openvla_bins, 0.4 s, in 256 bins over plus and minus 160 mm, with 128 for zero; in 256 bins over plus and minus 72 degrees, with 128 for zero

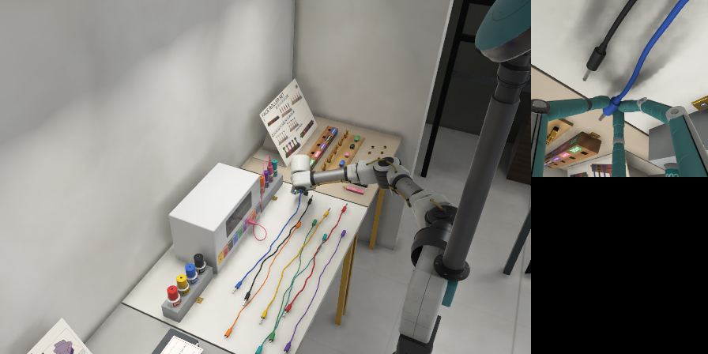R 158 59 2274, 5 37 93, -97 -22 14, 6, tips 0 -20 197, 3 1 199, -4 1 199. Base. Camera 2341, 0 -79 -62

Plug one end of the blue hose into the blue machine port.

128 120 53 129 114 116 43 128 132 126 123 126 125 133 126 126 128 128 128
